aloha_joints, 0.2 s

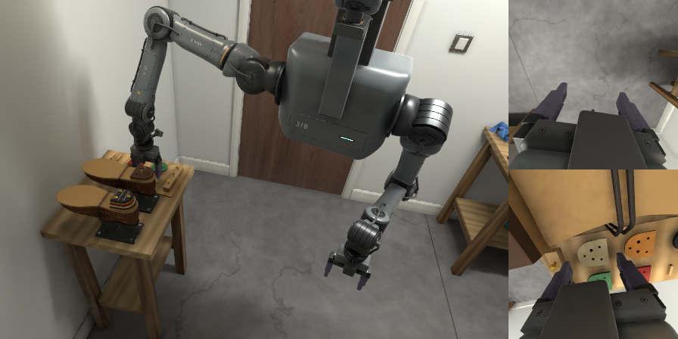R joints 17 108 -84 105 -23 3 83, 130 -626 69, 0 0 -100, 14 -99 0, 84. L joints -27 7 -13 132 0 -104 15, 260 188 78, 0 0 -100, 0 -100 0, 94. Torso joints 462. Base. Camera 956 88 1014, -72 -24 -65, -39 92 9
[-0.472, 0.118, -0.229, 2.298, -0.004, -1.813, 0.262, 1.00, 0.299, 1.878, -1.473, 1.833, -0.395, 0.052, 1.444, 0.89, 0.462, 0.000, 0.000, 0.000]

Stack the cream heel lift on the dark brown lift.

[-0.472, 0.118, -0.228, 2.299, -0.004, -1.813, 0.261, 1.00, 0.296, 1.856, -1.478, 1.816, -0.387, 0.046, 1.442, 0.89, 0.462, 0.000, 0.000, 0.000]
